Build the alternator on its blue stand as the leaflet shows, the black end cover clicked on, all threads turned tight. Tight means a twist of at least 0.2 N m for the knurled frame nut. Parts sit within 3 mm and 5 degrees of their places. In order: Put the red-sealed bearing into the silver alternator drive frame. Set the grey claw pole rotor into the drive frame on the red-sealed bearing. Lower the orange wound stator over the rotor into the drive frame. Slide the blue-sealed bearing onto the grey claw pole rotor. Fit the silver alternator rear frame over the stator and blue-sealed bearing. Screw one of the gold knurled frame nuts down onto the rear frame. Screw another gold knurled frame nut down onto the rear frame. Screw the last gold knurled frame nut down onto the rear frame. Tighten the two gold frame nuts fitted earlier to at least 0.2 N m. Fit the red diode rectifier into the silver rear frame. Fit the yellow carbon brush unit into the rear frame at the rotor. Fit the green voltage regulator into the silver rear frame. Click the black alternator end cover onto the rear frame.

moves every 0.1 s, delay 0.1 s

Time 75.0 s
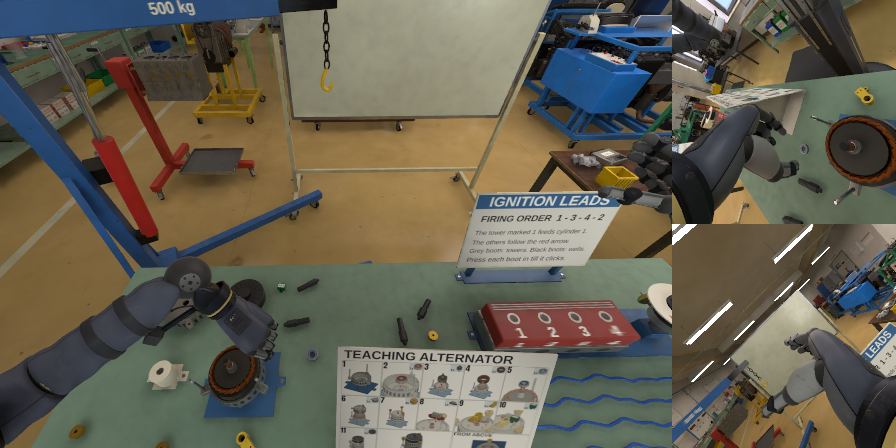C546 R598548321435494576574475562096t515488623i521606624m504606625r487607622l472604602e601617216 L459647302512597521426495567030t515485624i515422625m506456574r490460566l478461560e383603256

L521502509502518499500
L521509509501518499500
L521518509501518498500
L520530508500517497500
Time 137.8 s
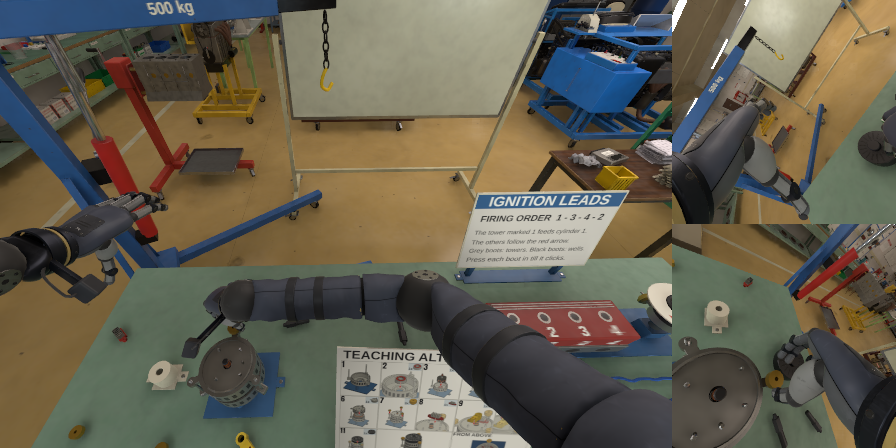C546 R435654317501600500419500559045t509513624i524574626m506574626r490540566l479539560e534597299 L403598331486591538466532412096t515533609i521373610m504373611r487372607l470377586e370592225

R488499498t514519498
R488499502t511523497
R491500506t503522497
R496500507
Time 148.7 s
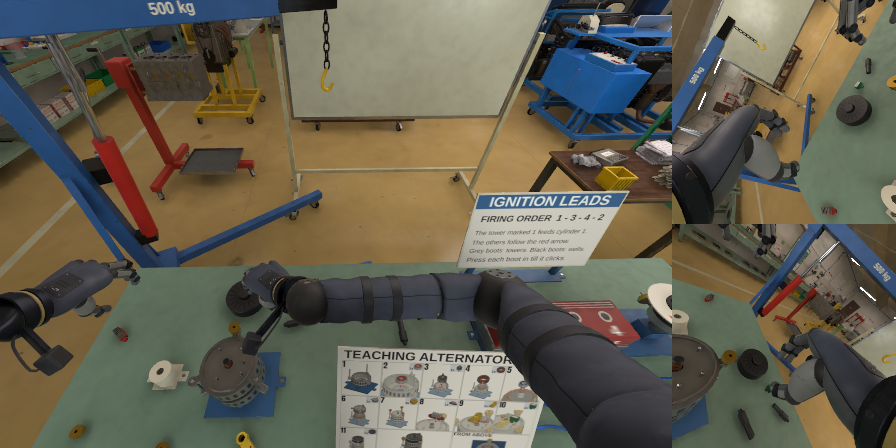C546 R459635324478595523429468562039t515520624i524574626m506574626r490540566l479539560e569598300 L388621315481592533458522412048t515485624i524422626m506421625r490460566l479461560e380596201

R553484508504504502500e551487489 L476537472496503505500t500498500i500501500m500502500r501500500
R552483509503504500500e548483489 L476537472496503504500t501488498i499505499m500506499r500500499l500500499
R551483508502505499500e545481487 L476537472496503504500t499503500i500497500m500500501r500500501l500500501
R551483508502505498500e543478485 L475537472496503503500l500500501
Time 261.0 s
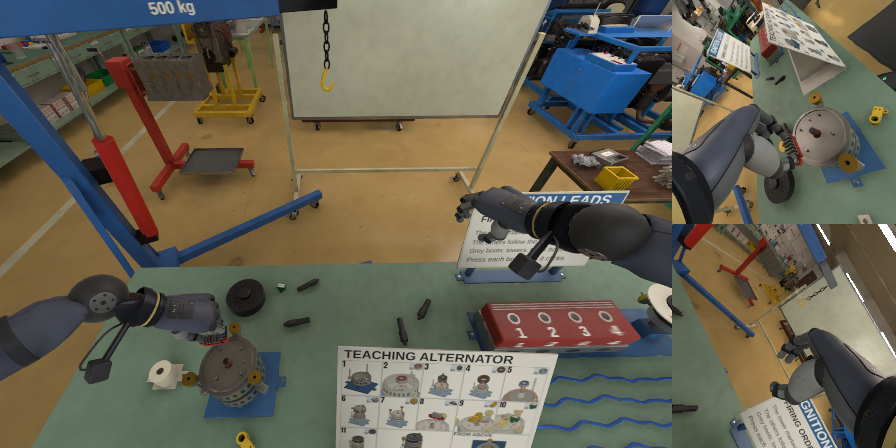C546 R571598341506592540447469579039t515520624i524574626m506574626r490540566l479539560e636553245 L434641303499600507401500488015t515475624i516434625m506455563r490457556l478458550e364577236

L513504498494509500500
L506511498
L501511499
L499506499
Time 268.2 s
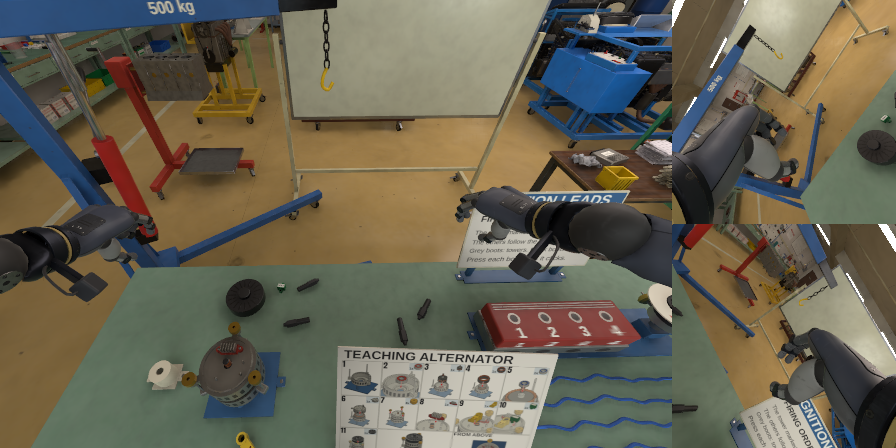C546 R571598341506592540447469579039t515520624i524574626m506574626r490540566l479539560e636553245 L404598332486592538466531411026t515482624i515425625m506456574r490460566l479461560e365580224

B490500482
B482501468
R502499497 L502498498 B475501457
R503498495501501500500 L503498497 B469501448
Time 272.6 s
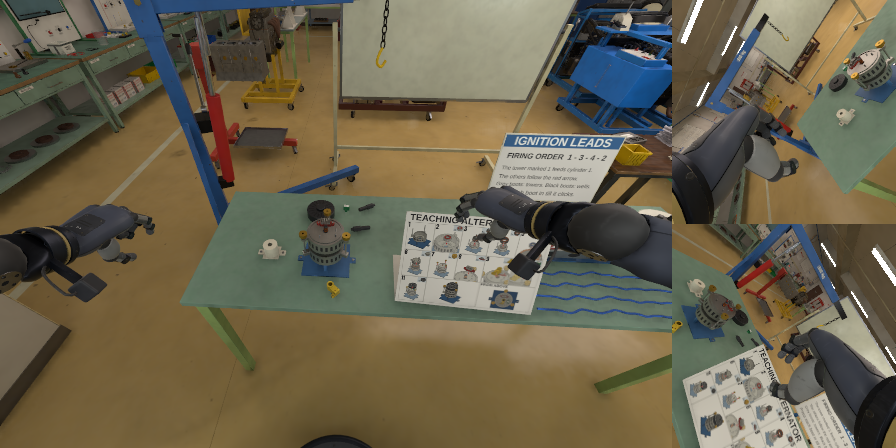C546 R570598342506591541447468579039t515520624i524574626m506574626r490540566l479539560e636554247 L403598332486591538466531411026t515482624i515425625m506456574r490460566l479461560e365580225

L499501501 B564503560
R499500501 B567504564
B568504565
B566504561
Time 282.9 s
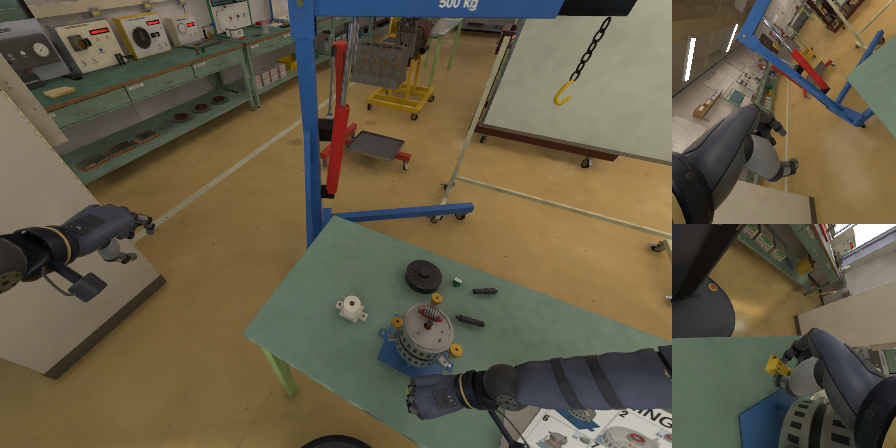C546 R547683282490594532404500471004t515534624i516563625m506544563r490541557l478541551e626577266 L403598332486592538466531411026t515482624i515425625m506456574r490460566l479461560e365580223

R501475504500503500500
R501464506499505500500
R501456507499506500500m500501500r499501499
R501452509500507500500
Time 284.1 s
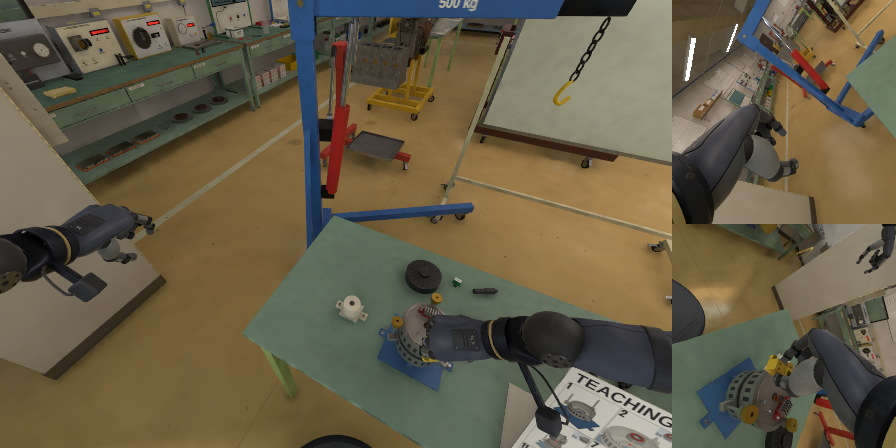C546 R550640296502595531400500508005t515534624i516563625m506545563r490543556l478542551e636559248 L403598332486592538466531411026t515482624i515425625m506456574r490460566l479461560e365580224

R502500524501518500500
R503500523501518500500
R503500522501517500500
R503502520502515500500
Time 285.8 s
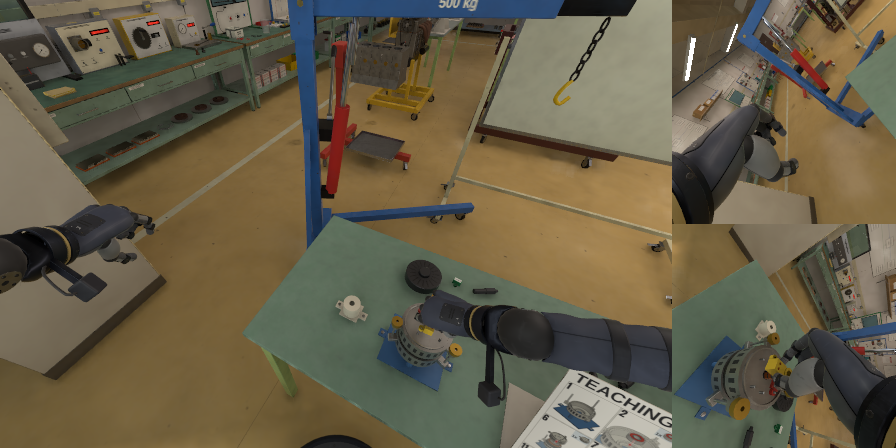C546 R553645310516594530412500548005t516534624i516563625m506545563r490543556l478542551e633566254 L403598332486592538466531411026t515482624i515425625m506456574r490460566l479461560e365580224

R500500500
R500502500
R501504500500499500500
R500506500
R500506500
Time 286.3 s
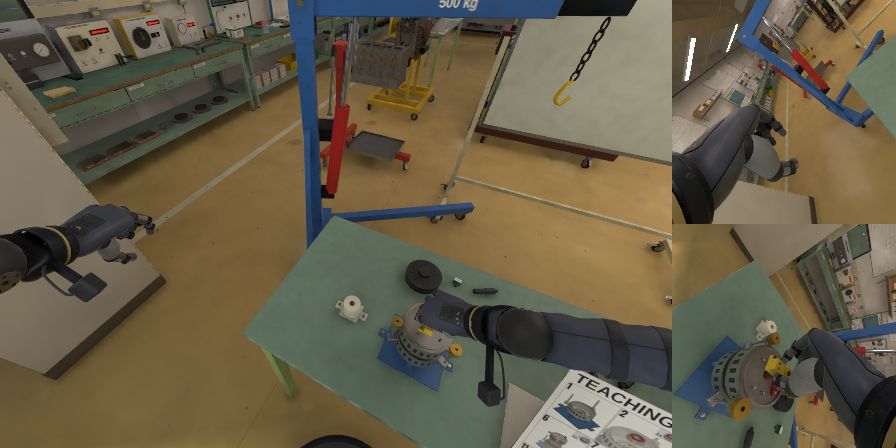C546 R553646310516594530412500547005t516534624i516563625m506545563r490543556l478542551e633567254 L403598332486592538466531411026t515482624i515425625m506456574r490460566l479461560e365580224

R500506500
R500506500
R500506500
R500505500
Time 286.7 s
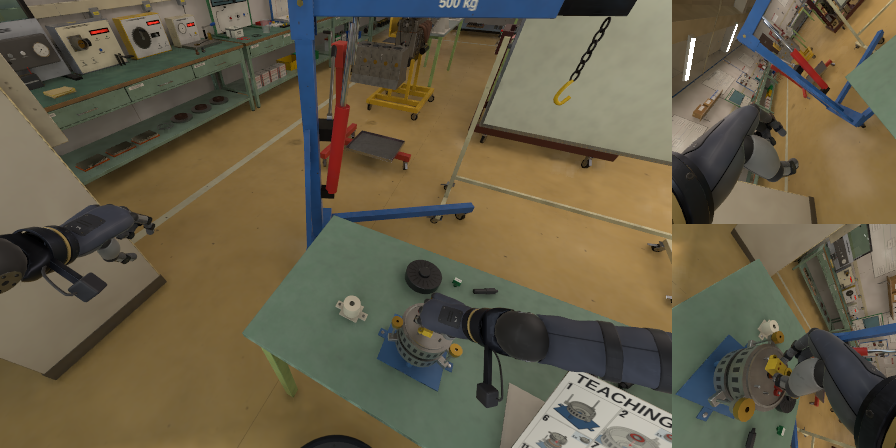C546 R554648310516594530412500547005t516534624i516563625m506545563r490543556l478542551e633568254 L403598332486592538466531411026t515482624i515425625m506456574r490460566l479461560e365580223

R500505500
R500506500
R500506499
R500505499
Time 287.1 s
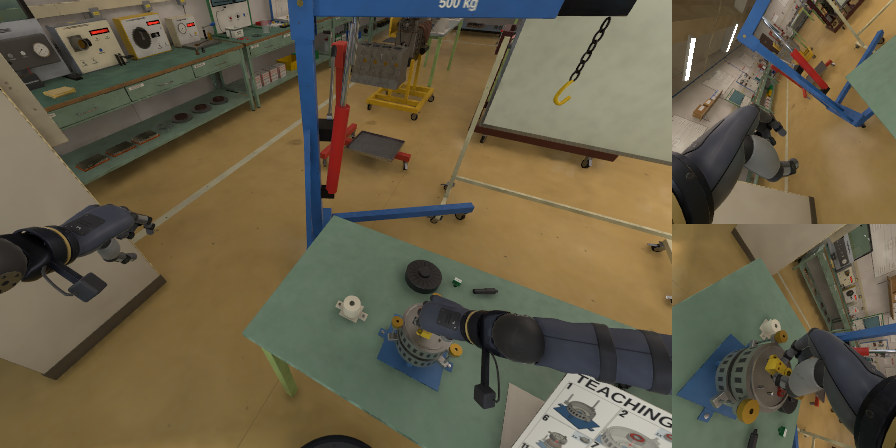C546 R553651310516594530412500547005t516534624i516563625m506545563r490543556l478542551e632569255 L403598332486592538466531411026t515482624i515425625m506456574r490460566l479461560e365580224

R500505500
R500506500
R500505499
hold
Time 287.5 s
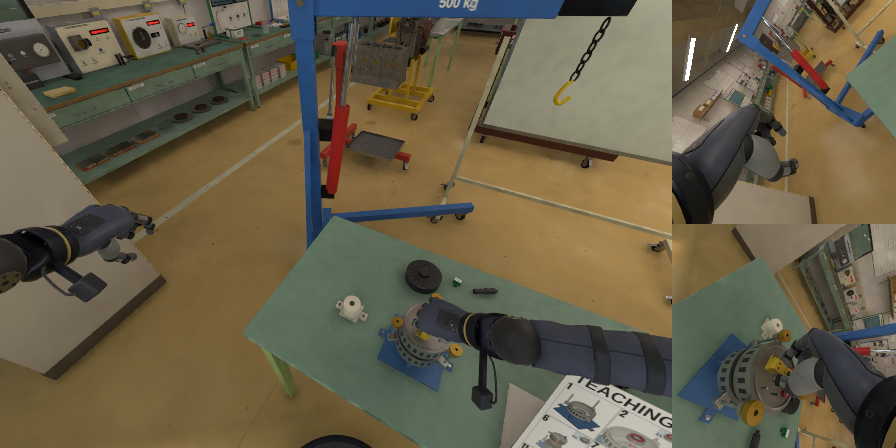C546 R553653310516594530412500547005t516534624i516564625m506545563r490543556l478542551e632570255 L403598332486592538466531411026t515482624i515425625m506456574r490460566l479461560e365580223

hold
Rt501512496i502487496
Rt500504499i500496499
Rt500499500i500501500
Rt500498500i500502500
Rt500497500i500503500
Rt500496500i500504500
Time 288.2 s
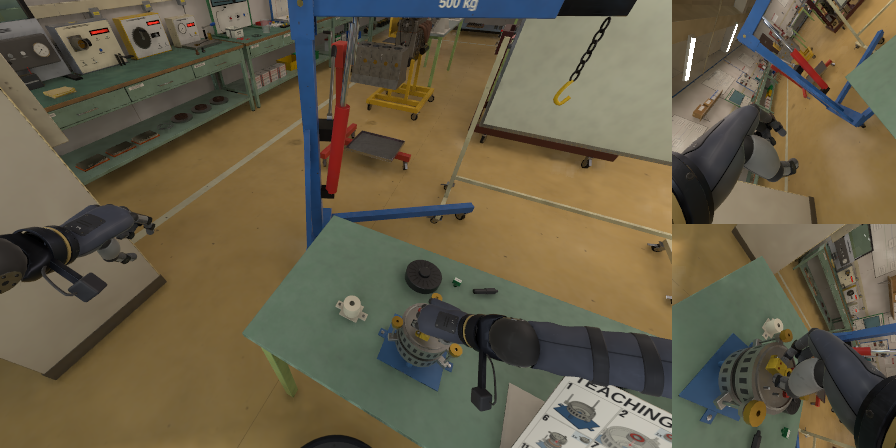C546 R553654310516594530412500547008t516532624i515566625m506545563r490543556l478542551e632571255 L403598332486592538466531411026t515482624i515425625m506456574r490460566l479461560e365580224

Rt500493500i500505500m500499505r500500503l500498503
Ri500502500m500498507r500499503l500499503
Rm500498507r500498507l501498506
Ri500499500m500500506r500499503l501499503
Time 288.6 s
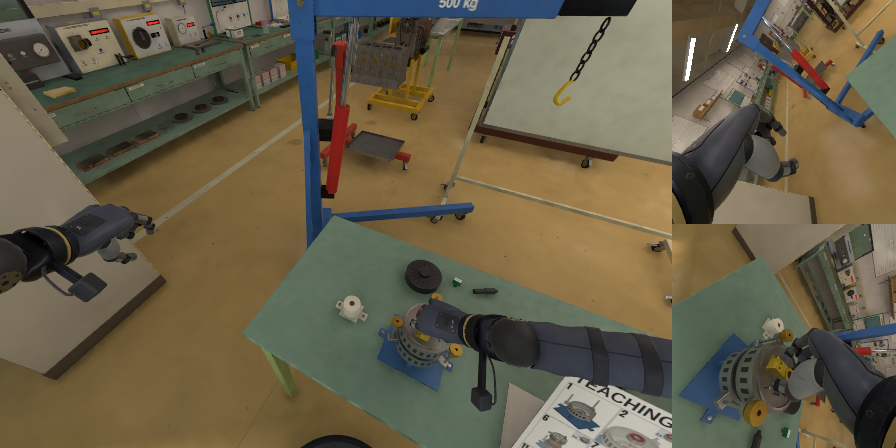C546 R553654310516594530412500547015t516527624i515570625m506544566r490542557l478541552e632571255 L403598332486592538466531411026t515482624i515425625m506456574r490460566l479461560e365580223

R500499501m500500504r500500502
R500493500t500499500r500500502l500500502
R500485500t499499500m500500502
R500478500r500500502
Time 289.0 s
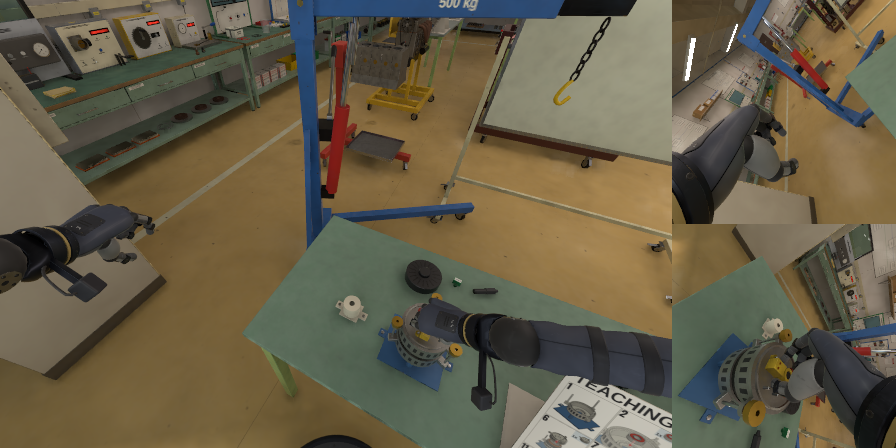C546 R553653310516594530412500547017t516525624i515570625m506543573r490541562l478540556e632570255 L403598332486592538466531411026t515482624i515425625m506456574r490460566l479461560e365580223

R500475499r500500502l501500502
R500483499r500500502
hold
Rr500499501
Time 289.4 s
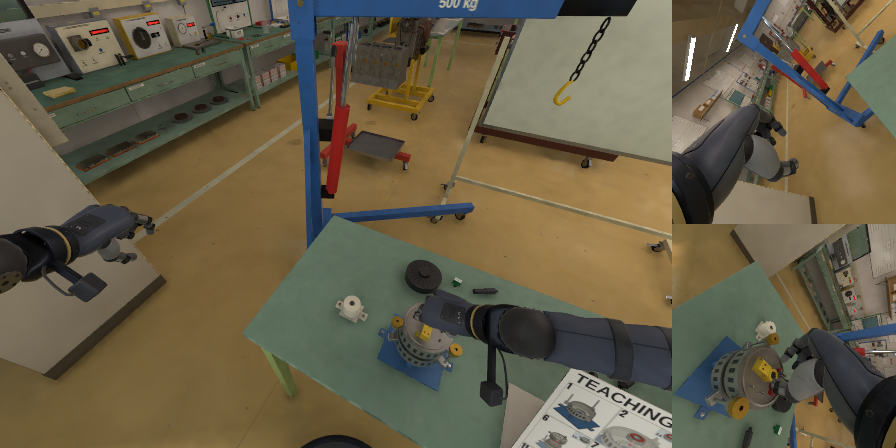C546 R553644310516594530412500547017t515524624i515570625m506543574r490541565l478540559e633566253 L403598332486592538466531411026t515482624i515425625m506456574r490460566l479461560e365580224

hold
hold
hold
R505500505501504503500t500499500i499501500
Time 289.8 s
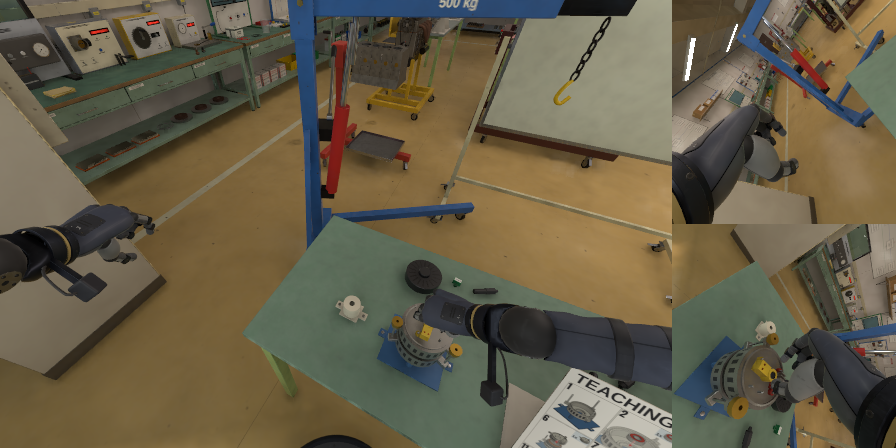C546 R553644310516594530412500547017t515524624i515570625m506543574r490540566l479540559e633566253 L403598332486592538466531411026t515482624i515425625m506456574r490460566l479461560e365580223

R510500511502508505500
R514500516503511507500t500499500i500501500
R516500518503513508500
R517500519504515509500
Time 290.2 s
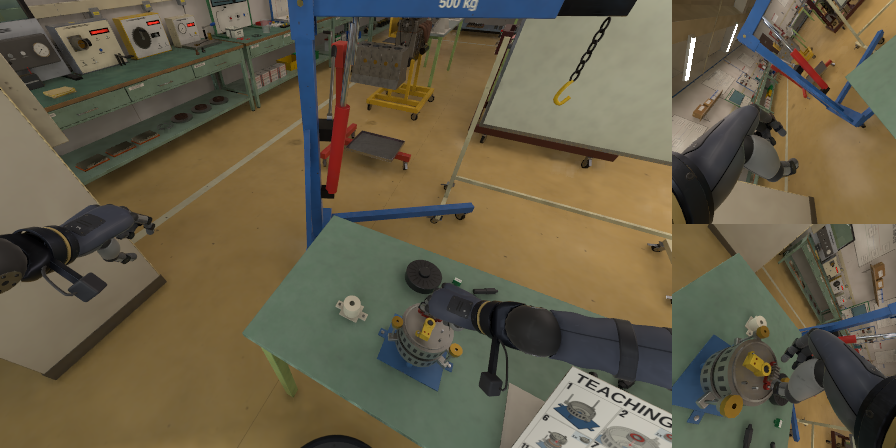C546 R558644315512594531419492557019t515523624i515571625m507543574r490540566l479540559e634565251 L403598332486592538466531411026t515482624i515425625m506456574r490460566l479461560e365580224

R517500520504516509500
R517500521504516509500
R518500522504516508500
R518500522504517507500
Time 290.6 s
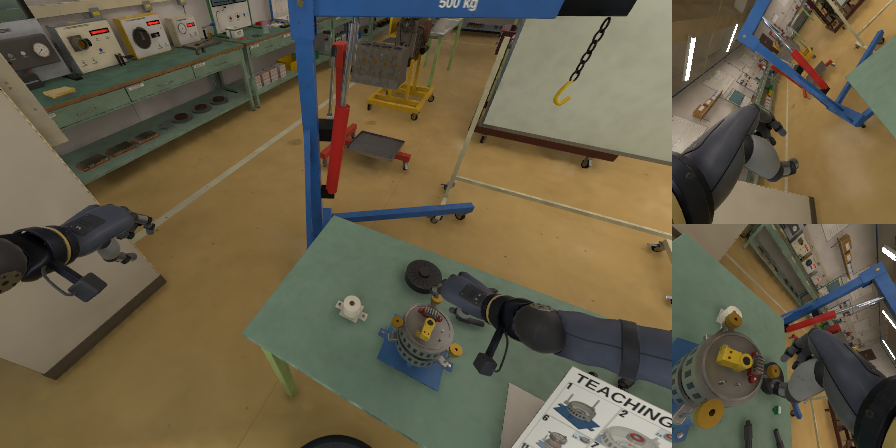C546 R565644324507594534436479574019t515523624i515571625m507543574r490540566l479540559e635566249 L403598332486592538466531411026t515482624i515425625m506456574r490460566l479461560e365580224

R518500522503517507500e499503503
R518500522503517506500
R518499522503518506500
R518500521503518506500
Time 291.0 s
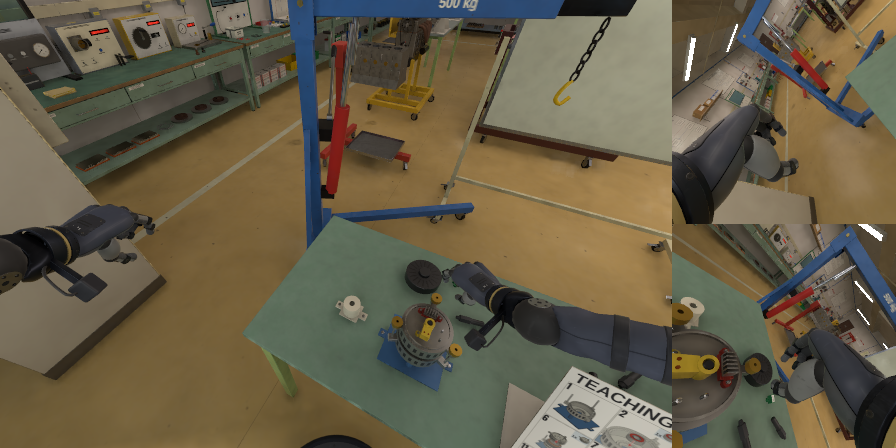C546 R572644332507593536455471584019t515523624i515571625m507543574r490540566l479540559e634567249 L403598332486592538466531411026t515482624i515425625m506456574r490460566l479461560e365580224

R518500522502517505500
R518500523502517505500
R518499523501518505500
R518500522501518506500
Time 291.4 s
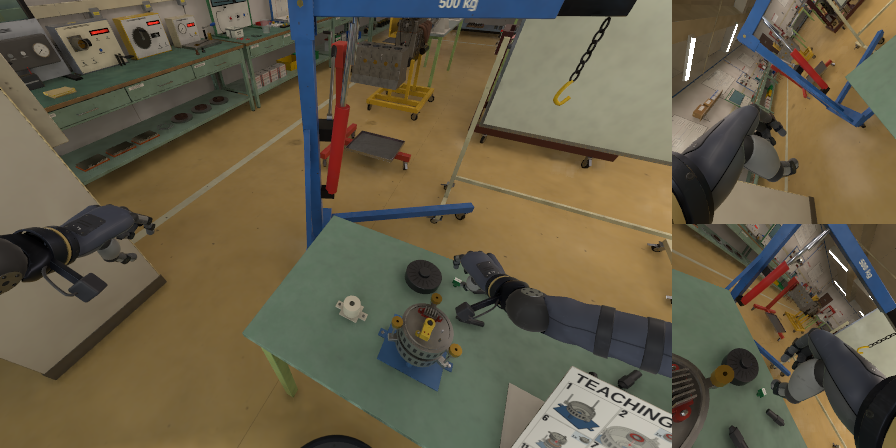C546 R580644343509592537484464592019t515523624i515571625m507543574r490540566l479540559e633571252 L403598332486592538466531411026t515482624i515425625m506456574r490460566l479461560e365580224

R518501523500518506500
R518507522499517505500
R517512522497517505500
R517520521495517506500
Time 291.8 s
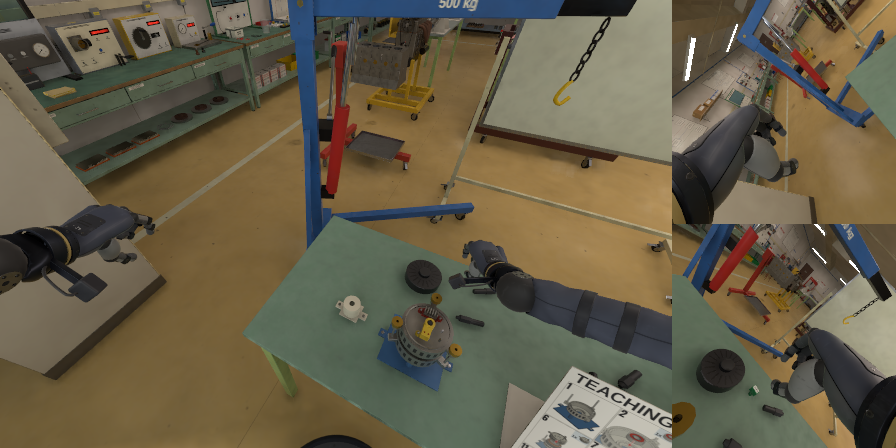C546 R588646352510594534511465593019t515523624i515571625m507543574r490540566l479540559e630576256 L403598332486592538466531411026t515482624i515425625m506456574r490460566l479461560e365580224

R516526521493516506500e486514522
R515533520491515505500
R514537520490514505500
R514539518489514506500
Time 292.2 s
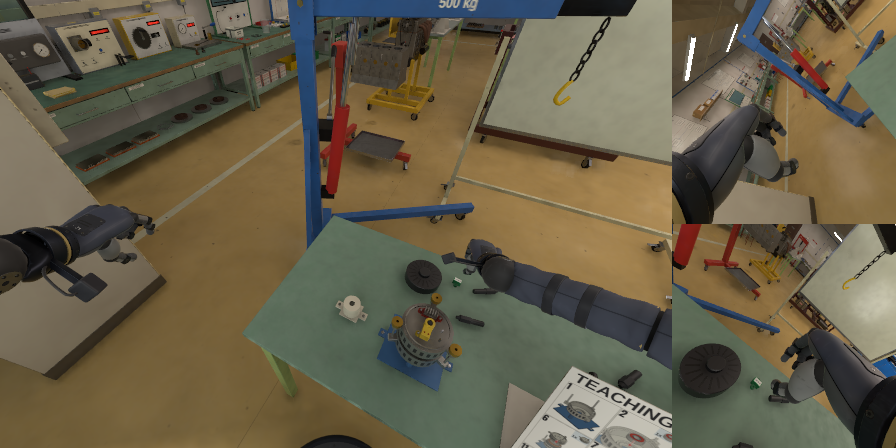C546 R595659360508598520536478591019t515523624i515571625m507543574r490540566l479540559e624582265 L403598332486592538466531411026t515482624i515425625m506456574r490460566l479461560e365580223

R514538518489513506500
R513535517490512505500
R511532515492511504500
R508527510495508502500
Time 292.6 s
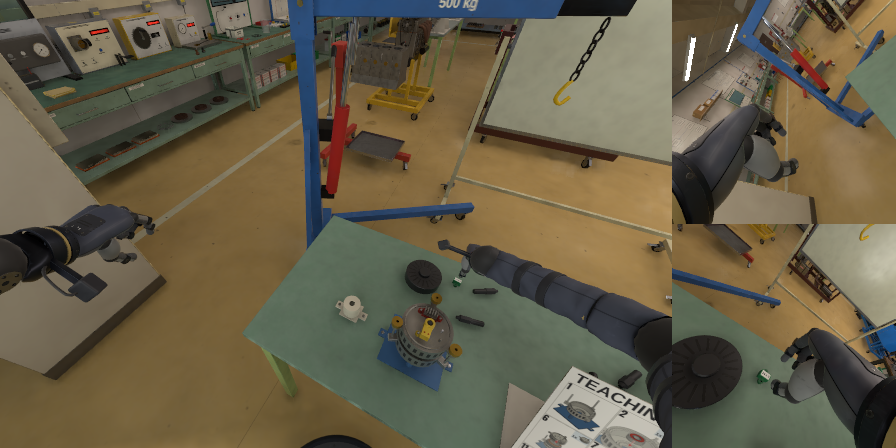C546 R601675367502600504553496585019t515523624i515571625m507543574r490540566l479540559e614590275 L403598332486592538466531411026t515482624i515425625m506456574r490460566l479461560e365580223

R505522505497505501500
R503513501
hold
hold
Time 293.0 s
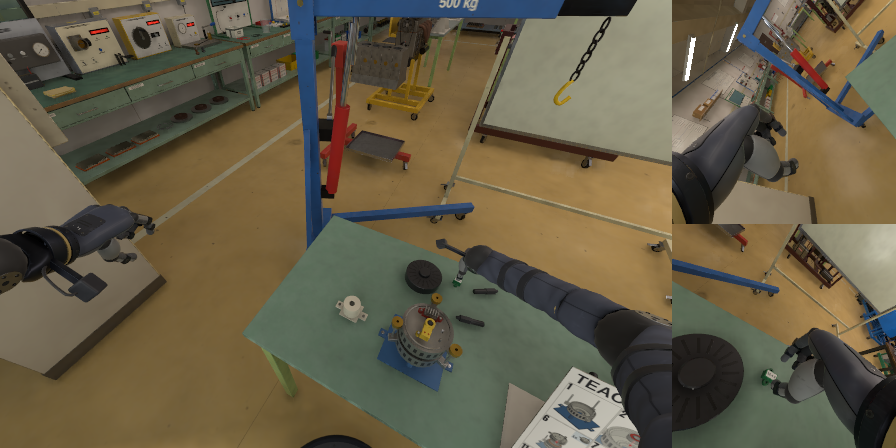C546 R603682369500600500559500581019t515523624i515571625m507543574r490540566l479540559e606595280 L403598332486592538466531411026t515482624i515425625m506456574r490460566l479461560e365580223

hold
R500511501500502500500
R499521502500504500500
R498522502e483509509
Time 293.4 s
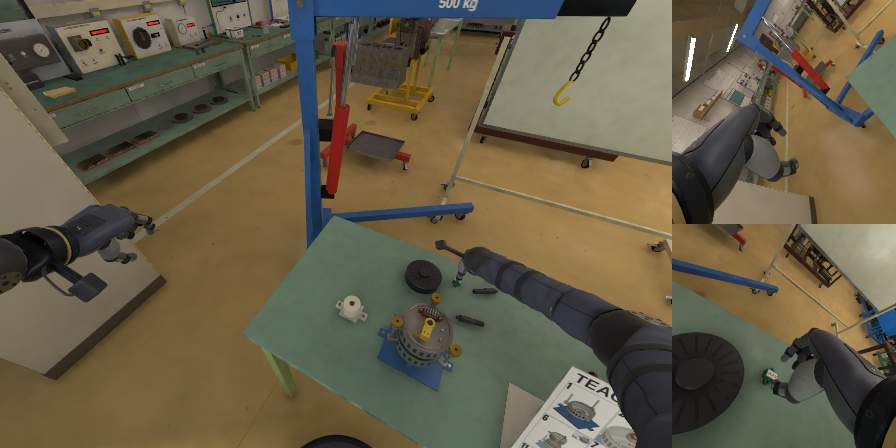C546 R602685370500600500560500580019t515523624i515571625m507543574r490540566l479540559e605596281 L403598332486592538466531411026t515482624i515425625m506456574r490460566l479461560e365580224

R500516501
R501511501
R500509499
hold
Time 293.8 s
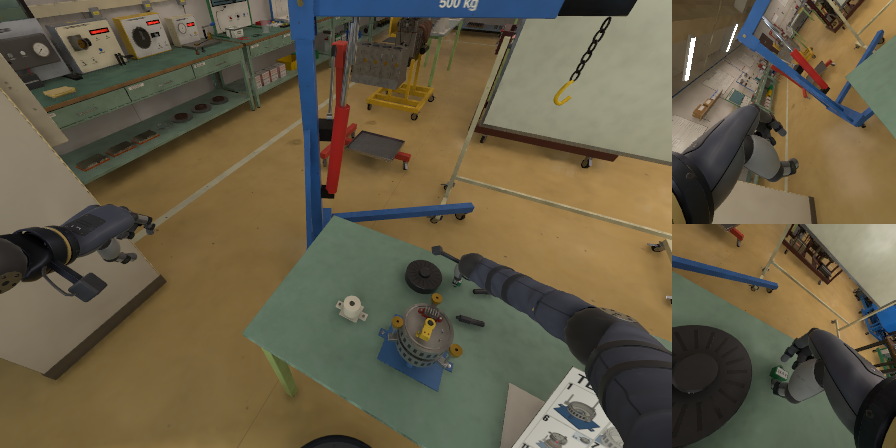C546 R602692370500600500561500579019t515523624i515571625m507543574r490540566l479540559e599599283 L403598332486592538466531411026t515482624i515425625m506456574r490460566l479461560e365580223

R500502500
hold
hold
R500499500t500504500i499496500
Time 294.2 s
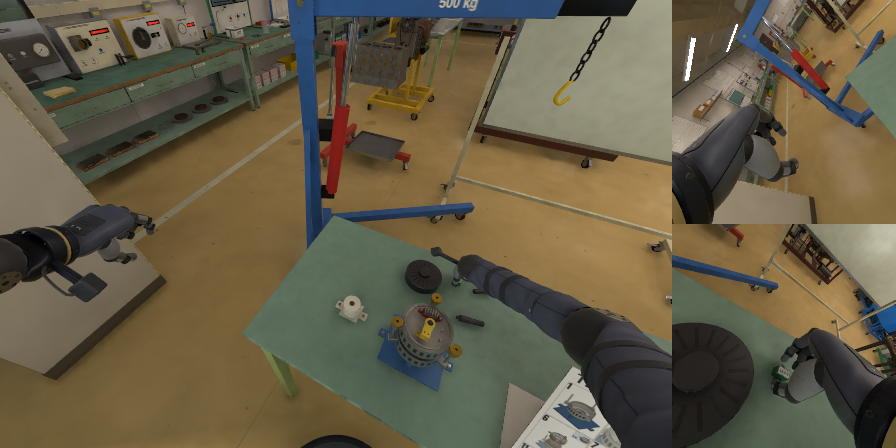C546 R602693370500600500561500579019t515523624i515571625m507543574r490540566l479540559e598600284 L403598332486592538466531411026t515482624i515425625m506456574r490460566l479461560e365580223

Rt500505500i500495500
Ri500495500
Rt500504500i500495500
Rt500504500i500495500
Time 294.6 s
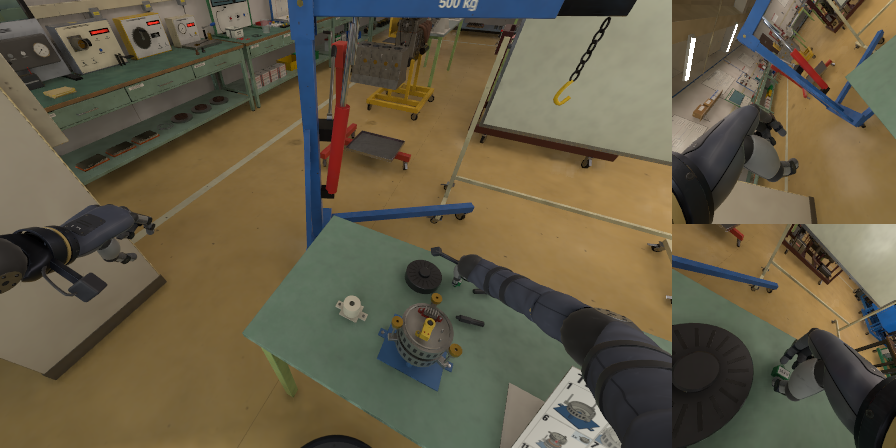C546 R602693370500600500561500579012t515528624i515566625m507543574r490540566l479540559e598600284 L403598332486592538466531411026t515482624i515425625m506456574r490460566l479461560e365580224

Ri500495500
Rt500504500i501495500
Rt500504500i501495500
Rt500504500i501494500
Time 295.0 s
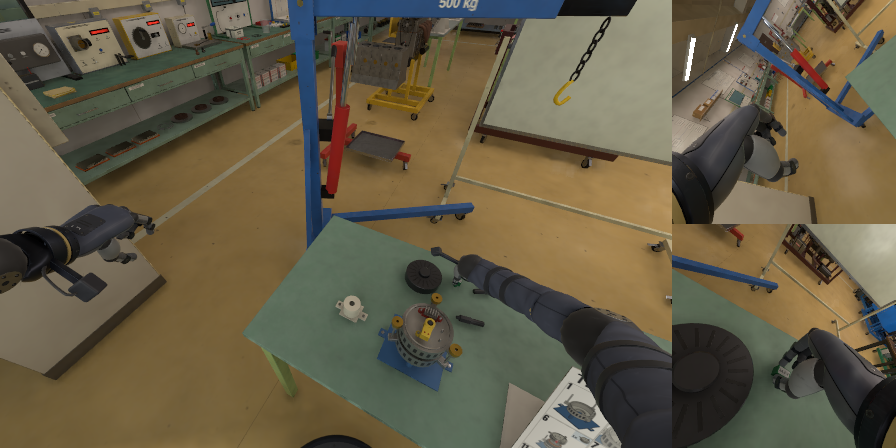C546 R602693370500600500561500579005t515532624i516560626m507543574r490540566l479540559e598600284 L403598332486592538466531411026t515482624i515425625m506456574r490460566l479461560e365580223

Rt500502499i500496499
Rt501508497i501491496m500500498r500501498l500500498
Rt501514495i502487494m500500497r500500497
R500498500m500500497r500500497l501500497
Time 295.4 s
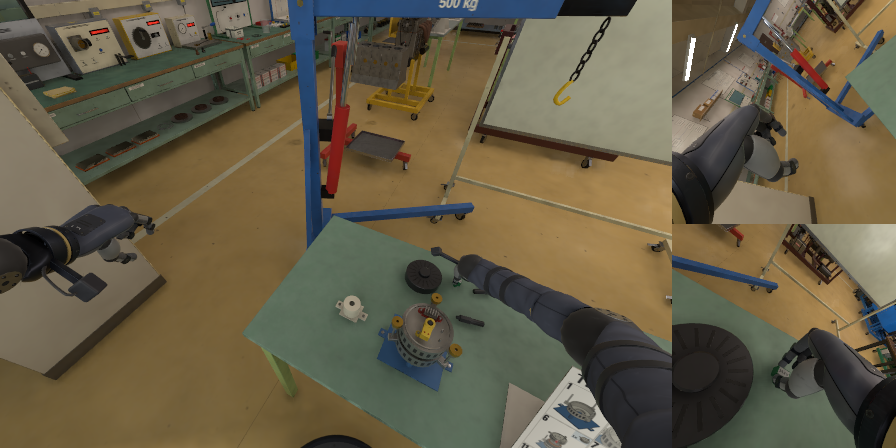C546 R602693370500600500561500579003t515532624i516558625m507544573r490540565l479540558e598600284 L403598332486592538466531411026t515482624i515425625m506456574r490460566l479461560e365580223

R500489500t501514496m500500497r500500497
R500478500m500500497r500500497l501501498
R501475500m500500497r500500497l500500498
R500480500i502487496m500500497r500500497l500500498
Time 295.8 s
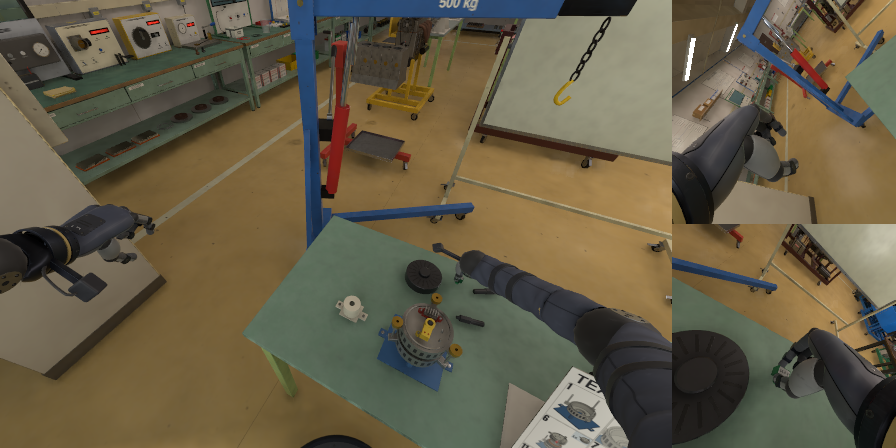C546 R602687370500600500561500579003t515533624i516558625m507544569r490540561l479540555e602598282 L403598332486592538466531411026t515482624i515425625m506456574r490460566l479461560e365580223

R500489500
Rt502513496m500500497r500501497l500501498
hold
Rm500500497l500501498
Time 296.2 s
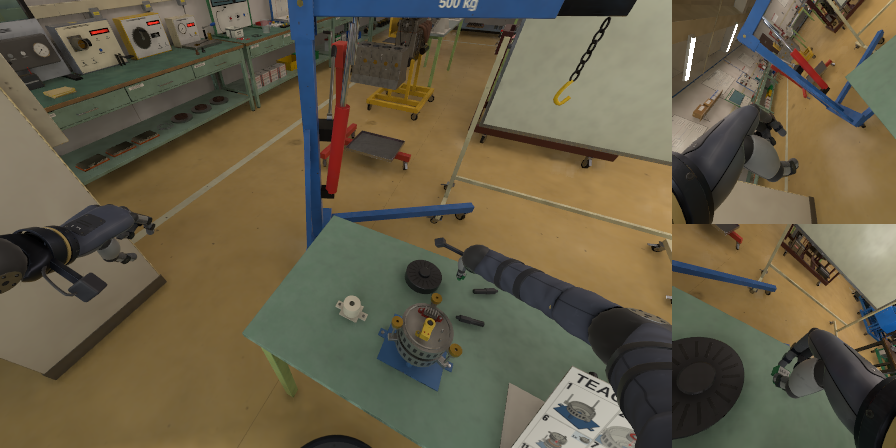C546 R602683370500600500561500579003t515534624i516558625m507544566r490540558l478541553e605595281 L403598332486592538466531411026t515482624i515425625m506456574r490460566l479461560e365580223

R500499497500500499500
R502495486504500498500m500501498r500501499l500501499
R505490473509499496500
R507485460513498494500e536490462
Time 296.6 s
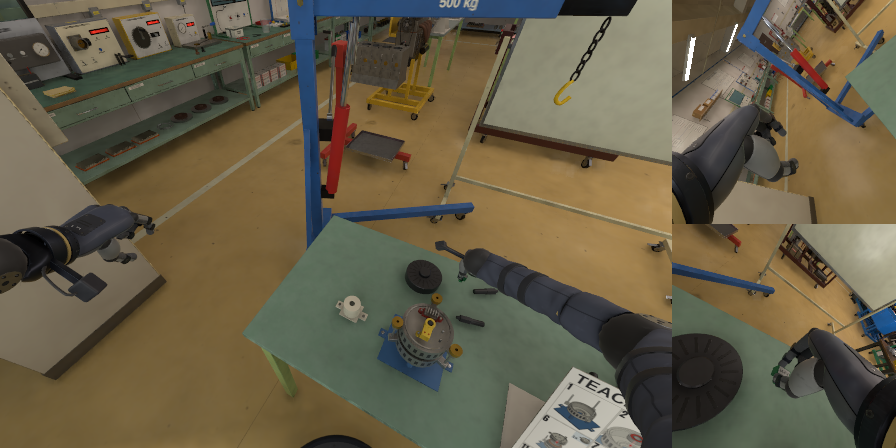C546 R603681366502600504561495579003t515534624i516558625m507545564r490541557l478542551e607595279 L403598332486592538466531411026t515482624i515425625m506456574r490460566l479461560e365580223

R507481452515498493500r500502499
R504479448514497493500
R499477448513497494500
R493476450509497495500
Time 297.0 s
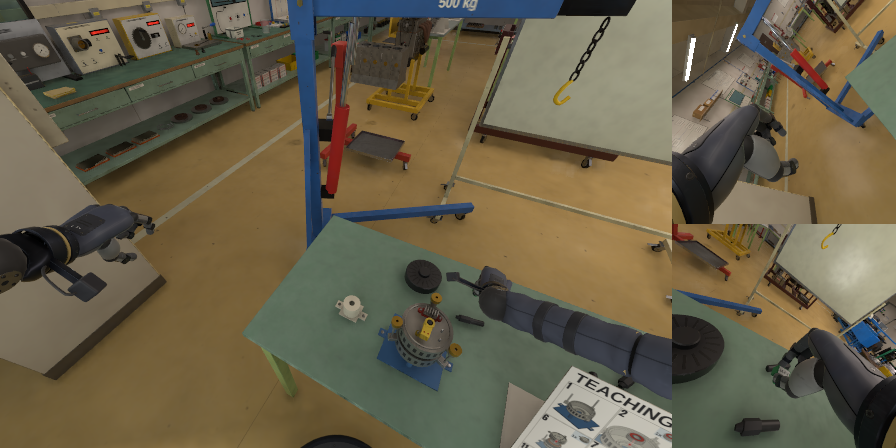C546 R605673347512596524557473578003t515534624i516558625m507545563r490543556l478542551e621590262 L403598332486592538466531411026t515482624i515425625m506456574r490460566l479461560e365580224

R487475453505497497500
R481473456501497499500
R476473459499497500500e512478487
R470473463497496501500
